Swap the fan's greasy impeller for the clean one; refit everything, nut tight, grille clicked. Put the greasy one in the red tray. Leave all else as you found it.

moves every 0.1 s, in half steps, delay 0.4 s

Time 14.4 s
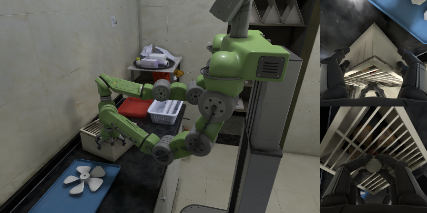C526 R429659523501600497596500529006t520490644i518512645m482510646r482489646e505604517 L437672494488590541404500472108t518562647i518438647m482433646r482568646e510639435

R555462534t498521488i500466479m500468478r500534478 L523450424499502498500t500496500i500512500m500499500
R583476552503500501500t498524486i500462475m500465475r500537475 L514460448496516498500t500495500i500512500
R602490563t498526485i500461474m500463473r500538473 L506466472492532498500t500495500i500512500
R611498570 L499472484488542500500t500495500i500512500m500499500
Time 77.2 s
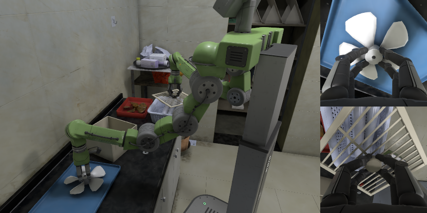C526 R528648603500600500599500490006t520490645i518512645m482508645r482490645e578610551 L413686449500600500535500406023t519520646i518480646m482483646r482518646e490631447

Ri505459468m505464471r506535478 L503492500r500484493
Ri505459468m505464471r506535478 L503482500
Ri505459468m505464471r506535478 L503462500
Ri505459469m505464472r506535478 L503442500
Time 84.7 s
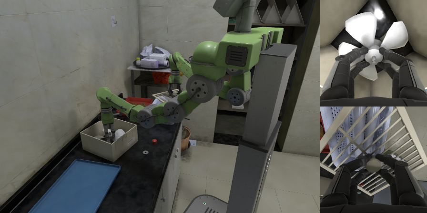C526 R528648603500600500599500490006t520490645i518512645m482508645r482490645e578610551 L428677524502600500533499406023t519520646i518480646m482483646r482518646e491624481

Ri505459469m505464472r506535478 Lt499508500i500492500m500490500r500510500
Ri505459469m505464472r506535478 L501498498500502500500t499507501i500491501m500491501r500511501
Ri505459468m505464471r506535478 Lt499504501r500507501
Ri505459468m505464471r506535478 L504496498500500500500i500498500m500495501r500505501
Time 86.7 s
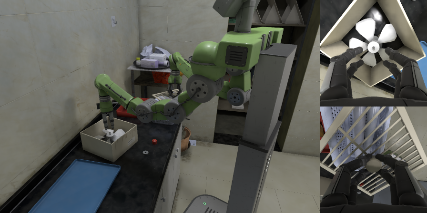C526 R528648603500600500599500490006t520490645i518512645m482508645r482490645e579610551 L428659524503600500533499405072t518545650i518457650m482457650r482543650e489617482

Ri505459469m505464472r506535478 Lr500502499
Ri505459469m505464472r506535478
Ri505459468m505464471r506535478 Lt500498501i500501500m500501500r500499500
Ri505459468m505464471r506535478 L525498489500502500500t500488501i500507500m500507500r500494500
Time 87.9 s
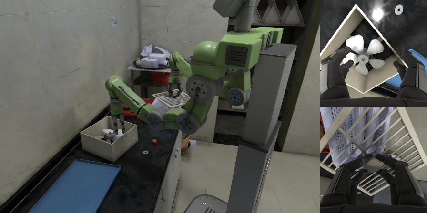C526 R528648603500600500599500490006t520490645i518512645m482508645r482490645e578610551 L450659515501600501526500403100t518558647i518442647m482444646r482558647e508624472

Ri505459468m505464471r506535478 L562580475498514499500t500492500i500512490m500512487r500487488
Ri505459468m505464471r506535478 L528600488498512499500t500492498i500513486m500512488r500488487
Ri505459468m505464471r506535478 L511590495498508499500t500492495i500511489m500509492r500490490
Ri505459469m505464472r506535479 L504558498500506500500t500491491i500503493m500503496r500497495
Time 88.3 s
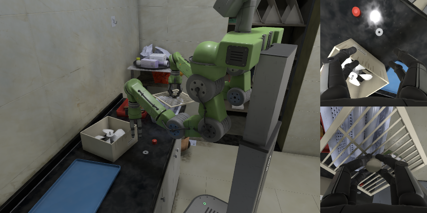C526 R528648603500600500599500490006t520490645i518512645m482508645r482490645e578610551 L473662505500600501517501401078t518551647i518456645m482459643r482542644e529628459

Ri505459469m505464472r506535479 L504526498t500490488i500502498m500502499r500498498
Ri505459469m505464472r506535478 Lt500489488i500502499r500498499e507456493
Ri505459469m505464472r506535478 Lt500491496i500506498m500505498r500494498
Ri505459469m505464472r506535478 Lt500491502i500518493m500517493r500482493
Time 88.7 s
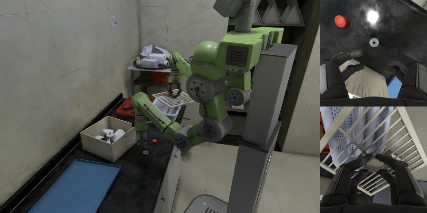C526 R527648603500600500599500490006t520490645i518512645m482508645r482490645e578610551 L477680504500600500511500401054t518540642i518470631m482471631r482530631e533640456

Ri505459469m505464472r506535478 Lt500504503i500501500m500500501r500500501
Ri505459469m505464472r506535478 L498500499t500502497i500496502m500496502
Ri505459469m505464472r506535478 L500522497t500496495i500496503m500496503r500505503
Ri505459469m505464472r506535478 L501548498t500497496i500495501m500496501r500505501
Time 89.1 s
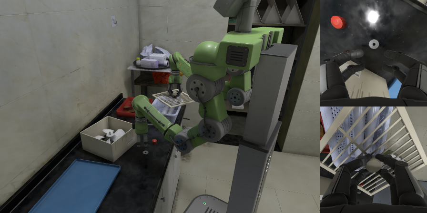C526 R528648603500600500599500490006t520490645i518512645m482508645r482490646e578610551 L477681504500600500510500401031t518527635i518479627m482480627r482520627e533641456

Ri505459469m505464472r506535478 L501556498
Ri505459469m505464472r506535478 L501548498m500497500
Ri505459469m505464472r506535478 L501540498i500499500
Ri505459469m505464472r506535478 L501536498
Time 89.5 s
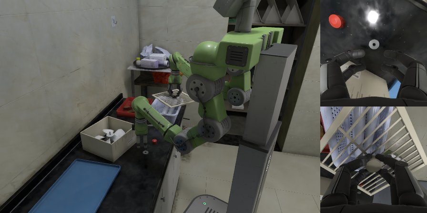C526 R528648603500600500599500490006t520490645i518512645m482508645r482490646e578610551 L477686504500600500510500401035t518526631i518475630m482475630r482525631e533643455

Ri505459469m505464472r506535478 L501524498
Ri505459469m505464472r506535478
Ri505459469m505464472r506535478
Ri505459469m505464472r506535478
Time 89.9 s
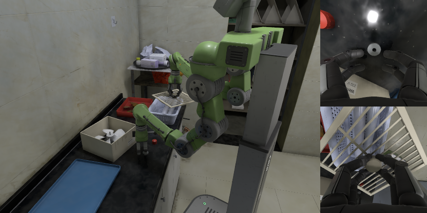C526 R528648603500600500599500490006t520490645i518512645m482508645r482490646e578610551 L477695504500600500510500401039t518528630i518472630m482472630r482528631e534647455

Ri505459469m505464472r506535478 Lt500498500i500501500m500502500r500498500
Ri505459469m505464472r506535478 Lt500494500i500507500m500507500r500493500
Ri505459469m505464472r506535478 L504498498i500511500m500511500r500489500
Ri505459469m505464472r506535478 L504498498499500502500t500491500i500507500m500505500r500495500
Ri505459469m505464472r506535478 Lt500499500i500505500m500505500r500495500
Ri505459469m505464472r506535478 Lt500502500i500503500m500503500r500497500
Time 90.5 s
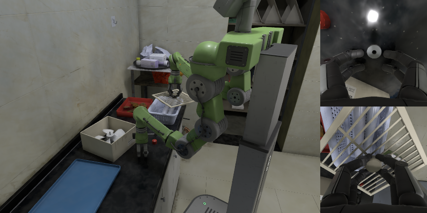C526 R528648603500600500599500490006t520490645i518512645m482508645r482490646e578610551 L477696504500600500510500401038t518527630i518472630m482473630r482527631e535647454

Ri505459469m505464472r506535478 L501500498t500502499i500506498m500506498r500494498
Ri505459469m505464472r506535478 Lt500501499
Ri505459469m505464472r506535478 Lt500496499i500506498m500506498r500494498
Ri505459469m505464472r506535478 L501496498i500506498m500505498r500495498
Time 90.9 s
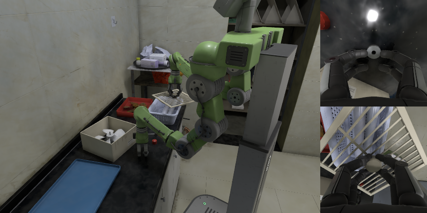C526 R528648603500600500599500490006t520490645i518512645m482508645r482490646e578610551 L477696504499600500510500401024t518521631i518480630m482481631r482519631e535647454

Ri505459469m505464472r506535478 L501490498t500494498i500507497m500505498r500495498
Ri505459469m505464472r506535478 L501474498t500493497i500510496m500505498r500495498
Ri505459469m505464472r506535478 L501454498t500492497i500511496m500505499r500495499
Ri505459469m505464472r506535478 L501436498t500491496i500512495m500505499r500495499
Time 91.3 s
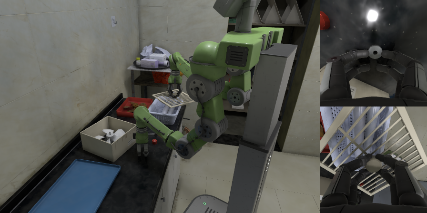C526 R528648603500600500599500490006t520490645i518512645m482508645r482490646e578610551 L477696504499600500510500401023t518523630i518483630m482487629r482513629e535647454

Ri505459469m505464472r506535478 L501426498i500513494r500496499
Ri505459469m505464472r506535478 L500422500t500492496i500511495m500500501r500499500
Ri505459469m505464472r506535478 L500420500t500494497i500509496m500498501r500502501
Ri505459469m505464472r506535478 L500420500t501495498i500507497m500497502r500503502
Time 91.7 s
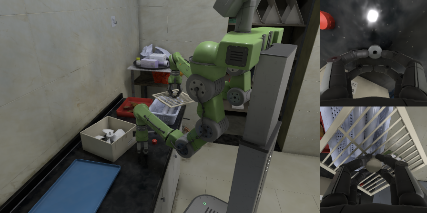C526 R528648603500600500599500490006t520490645i518512645m482508645r482490646e578610551 L477689504499600500510500401023t518522631i518483631m482492627r482508627e534645455

Ri505459469m505464472r506535478 L498420499t501496498m500497502r500504502
Ri505459469m505464472r506535478 L482428504i500506497m500497501
Ri505459469m505464472r506535478 L459438513t500497498i500505498m500497501r500503501
Ri505459469m505464472r506535478 L427460527
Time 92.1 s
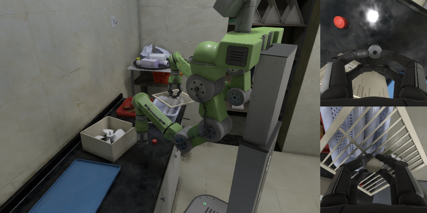C526 R528648603500600500599500490006t520490645i518512645m482508645r482490646e578610551 L477673504499600500510500401023t518522631i518483631m482492628r482508628e532636457

Ri505459469m505464472r506535478 L397482538m500498501r500502501
Ri505459469m505464472r506535478 L381496543500500500500t500497499
Ri505459469m505464472r506535478 L376498544i500504498
Ri505459469m505464472r506535478 L378498544502500501500m500499500
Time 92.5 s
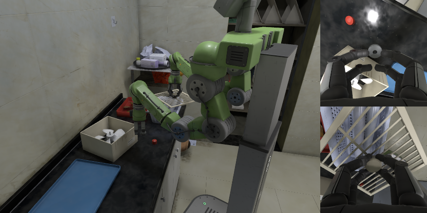C526 R528648603500600500599500490006t520490645i518512645m482508645r482490646e578610551 L471659506499600500510500401023t519522631i518483631m482489629r482511629e525624462

Ri505459469m505464472r506535478 L380498542
Ri505459469m505464472r506535478 L392514539
Ri505459469m505464472r506535478 L408536533r500501500
Ri505459469m505464472r506535478 L443552521
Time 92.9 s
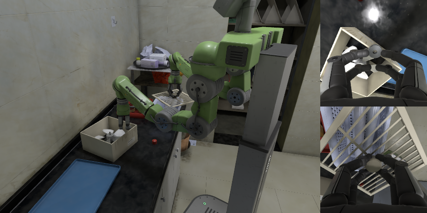C526 R527648603500600500599500490006t520490645i518512645m482508645r482490646e578610551 L444659516501600499510498401023t519522632i518483632m482487630r482512630e503620475

Ri505459469m505464472r506535478 L477554508t500498499
Ri505459469m505464472r506535478 L497540500
Ri505459469m505464472r506535478 L504518498
Ri505459469m505464472r506535478
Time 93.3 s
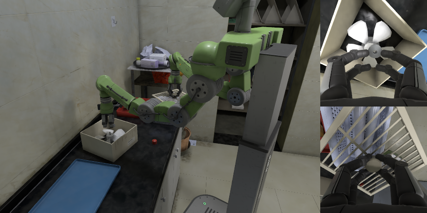C526 R528648603500600500599500490006t520490645i518512645m482508645r482490646e579610551 L426663523502600498510498401023t519522632i518483632m482487630r482513630e488615482

Ri505459469m505464472r506535478 L503500500502500501500
Ri505459469m505464472r506535478
Ri505459469m505464472r506535478
Ri505459469m505464472r506535478 L500500500500500503500
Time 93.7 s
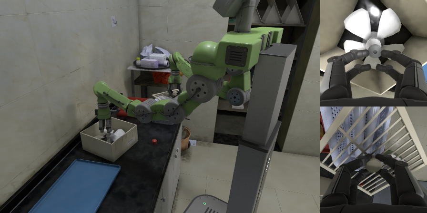C526 R528648603500600500599500490006t520490645i518512645m482508645r482490646e579610551 L425670523500600499510499401023t519522632i518483631m482487630r482513630e489618482

Ri505459469m505464472r506535478 L499502502
Ri505459469m505464472r506535478 L499504502500500503500
Ri505459469m505464472r506535478 L500504500
Ri505459469m505464472r506535478 L503506500
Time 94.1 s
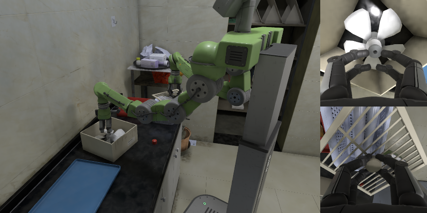C526 R528648603500600500599500490006t520490645i518512645m482508645r482490646e579610551 L424670523500600500510500401023t519522632i518483631m482487630r482513630e489618482

Ri505459469m505464472r506535478 L501506498
Ri505459469m505464472r506535478 L501506498
Ri505459469m505464472r506535478 L501504498
Ri505459469m505464472r506535478 L503502500
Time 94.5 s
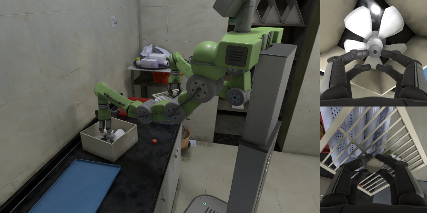C526 R528648603500600500599500490006t520490645i518512645m482508645r482490646e579610551 L424671524498600500510500401023t519522632i518483631m482487630r482513630e489619482

Ri505459469m505464472r506535478
Ri505459469m505464472r506535478
Ri505459469m505464472r506535478
Ri505459469m505464472r506535478 L502500497
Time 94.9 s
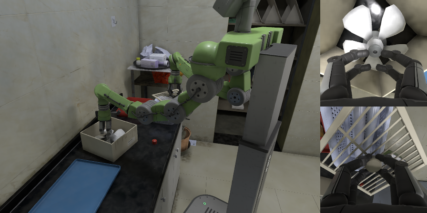C526 R528648603500600500599500490006t520490645i518512645m482508645r482490646e579610551 L424673524498600500510500401023t519522632i518483631m482487630r482513630e489619482

Ri505459469m505464472r506535478 L502504497
Ri505459469m505464472r506535478 L501512498
Ri505459469m505464472r506535478 L501514498
Ri505459469m505464472r506535478 L501512498
Ri505459469m505464472r506535478 L501508498
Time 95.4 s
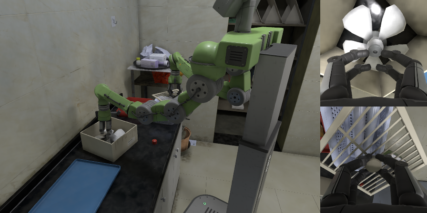C526 R528648603500600500599500490006t520490645i518512645m482508645r482490646e578610551 L424673524498600500510500401023t519522632i518483631m482487630r482513630e489619482

Ri505459469m505464472r506535478 L501506498
Ri505459469m505464472r506535478
Ri505459469m505464472r506535478 L504500498
Ri505459469m505464472r506535478
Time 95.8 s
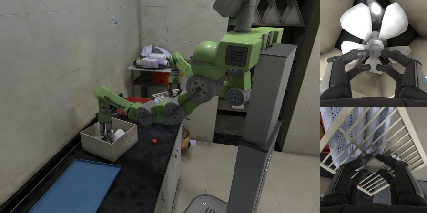C526 R528648603500600500599500490006t520490645i518512645m482508645r482490646e579610551 L424676524498600500510500401023t519522632i518483631m482487630r482513630e489620482

Ri505459469m505464472r506535478
Ri505459469m505464472r506535478 Li500503499
Ri505459469m505464472r506535478 Lt500499500i500501500
Ri505459469m505464472r506535478 Lt500501500i500499500
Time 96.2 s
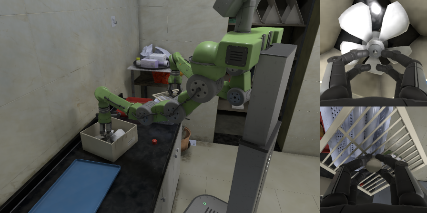C526 R528648603500600500599500490006t520490645i518512645m482508645r482490646e578610551 L424677524498600500510500401023t519522631i518483631m482487630r482513630e490620482

Ri505459469m505464472r506535478 Lm500499500r500501500
Ri505459469m505464472r506535478 Lt500503500i500498500m500497500r500503500
Ri505459469m505464472r506535477 Lt500503500i500497500m500496500r500504500
Ri505459469m505464472r506535477 L501498498t500505500i500494500m500494500r500506500
Ri505459469m505464472r506535478 Lt500508499i500490499m500487500r500513500
Ri505459469m505464472r506535478 L501496498t500505499i500491499
Ri505459469m505464472r506535477 L501470498t500501499
Ri505459469m505464472r506535477 L501438498m500496500r500504500
Ri505459469m505464472r506535477 L501418498
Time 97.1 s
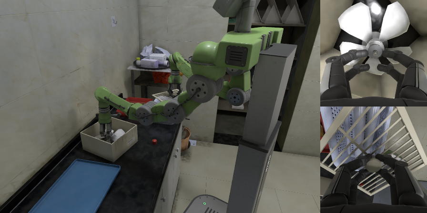C526 R528648603500600500599500490006t520490645i518512645m482508645r482490646e579610551 L424677524498600500510500401032t519527631i518479631m482482630r482518630e490620482

Ri505459469m505464472r506535477 L502416497
Ri505459469m505464472r506535477 L503440500
Ri505459469m505464472r506535477 L503474500
Ri505459469m505464472r506535477 L501496498
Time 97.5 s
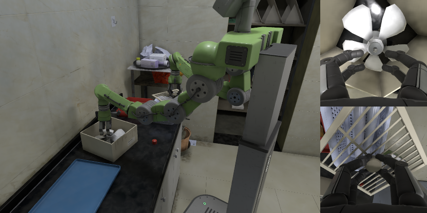C526 R528648603500600500599500490006t520490645i518512645m482508645r482490646e579610551 L424669524498600500510500401042t519530630i518471630m482472630r482528630e489617482

Ri505459469m505464472r506535477
Ri505459469m505464472r506535477
Ri505459469m505464472r506535477 Lt500503504i500496504m500496504r500504504
Ri505459469m505464472r506535477 Lt500513512i500484513m500484513r500516513
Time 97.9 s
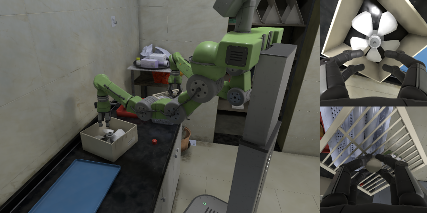C526 R528648603500600500599500490006t520490645i518512645m482508645r482490646e578610551 L424659524498600500510500401042t519529630i518471630m482472630r482529630e488614483

Ri505459469m505464472r506535477 Lt500528517i500468517m500467517r500532517
Ri505459469m505464472r506535477 Lt500538512i500466512m500465512r500535512
Ri505459469m505464472r506535477 Li500471504m500471504r500529504
Ri505459469m505464472r506535477 Lt500518500m500484500r500516500
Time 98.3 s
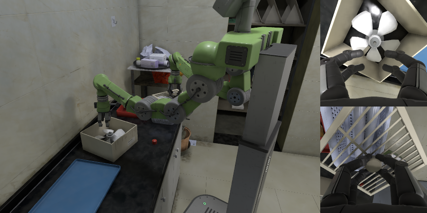C526 R528648603500600500599500490006t520490645i518512645m482508645r482490646e579610551 L424659524498600500510500401046t519531632i518469633m482469632r482531632e488614483

Ri505459469m505464472r506535477 Lt500507499
Ri505459469m505464472r506535477 Lr500502500
Ri505459469m505464472r506535477 L506498499t500498500i500501500m500502500r500499500
Ri505459469m505464472r506535477 L532498500t500492500i500507500m500508500r500493500
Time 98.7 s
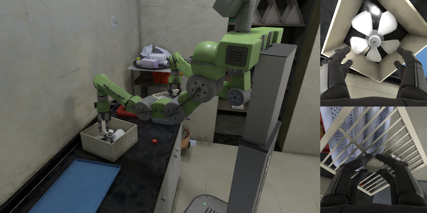C526 R528648603500600500599500490006t520490645i518512645m482508645r482490646e579610551 L424659524498600500510500401123t519569648i518430647m482430647r482570647e488614483

Ri505459469m505464472r506535477 L568498501t500488500i500512500m500512500r500488500
Ri505459469m505464472r506535477 L603498504t500489499i500511499m500511499r500489499
Ri505459469m505464472r506535477 L623498506t500492499i500510499m500510499r500490499
Ri505459469m505464472r506535477 L632500508t500495500i500511500m500511500r500489500
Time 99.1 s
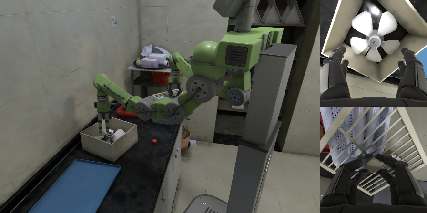C526 R527648603500600500599500490006t520490645i518512645m482508645r482490646e579610551 L426659524498600500510500401126t519571647i518429647m482429647r482572647e490615482

Ri505459469m505464472r506535477 L633500509498500496500t500495500i500512500m500512500r500488500
Ri505459469m505464472r506535477 L632500508t500495500i500513500m500513500r500488500
Ri505459469m505464472r506535477 L632500508t500493500i500512500m500512500r500488500
Ri505459469m505464472r506535477 L632508508t500492500i500512500m500512500r500488500
